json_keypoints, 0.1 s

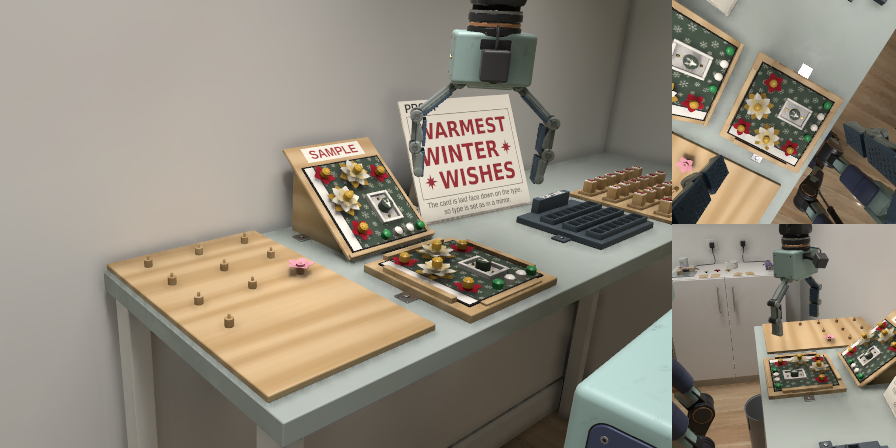R 443 -280 146, 0 0 -100, -77 -64 0, 138. Base. Camera 1 422 363, 66 -67 -34, -70 -71 4
{"arm": {"points": [443.1, -280.1, 265.9, 503.4, -229.3, 145.7, 382.5, -331.0, 146.0]}, "base": [0.0, 0.0, 0.000]}

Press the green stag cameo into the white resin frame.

{"done": true}
